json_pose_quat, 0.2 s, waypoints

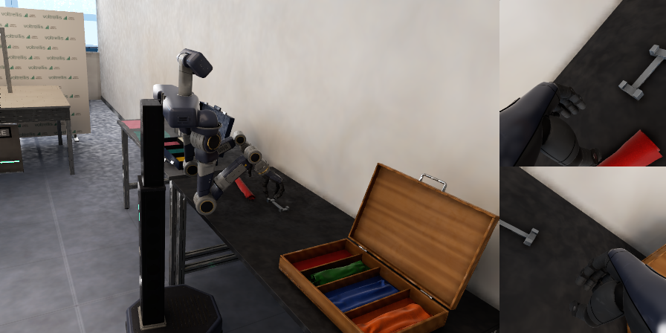R 410 -197 1023, 1 -1 -100, 100 0 1, 24, tips 15 27 124, 21 66 125, 4 66 125, -13 67 122, -28 69 109. L 478 164 973, 0 0 -100, -99 13 0, 64, tips 15 -7 124, 21 -86 125, 4 -86 125, -12 -87 122, -28 -90 109. Base. Camera -314 -1762 1799, 34 87 -35, 94 -33 8
{"right": {"position": [0.410, -0.197, 1.023], "rotation": [0.004, 0.707, 0.707, 0.000], "gripper": 0.024, "thumb": [0.015, 0.027, 0.124], "index": [0.021, 0.066, 0.125], "middle": [0.004, 0.066, 0.125], "ring": [-0.013, 0.067, 0.122], "little": [-0.028, 0.069, 0.109]}, "left": {"position": [0.478, 0.164, 0.973], "rotation": [0.000, -0.661, 0.751, -0.001], "gripper": 0.064, "thumb": [0.015, -0.007, 0.124], "index": [0.021, -0.086, 0.125], "middle": [0.004, -0.086, 0.125], "ring": [-0.012, -0.087, 0.122], "little": [-0.028, -0.090, 0.109]}, "base": [0.000, 0.000, 0.000]}

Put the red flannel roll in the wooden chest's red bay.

{"right": {"position": [0.410, -0.198, 1.023], "rotation": [0.003, 0.707, 0.707, 0.001], "little": [-0.028, 0.068, 0.109]}, "left": {"position": [0.479, 0.163, 0.973], "rotation": [0.001, -0.661, 0.751, 0.000], "gripper": 0.065, "middle": [0.004, -0.087, 0.125], "ring": [-0.012, -0.087, 0.121]}, "base": [-0.016, 0.015, 0.060]}
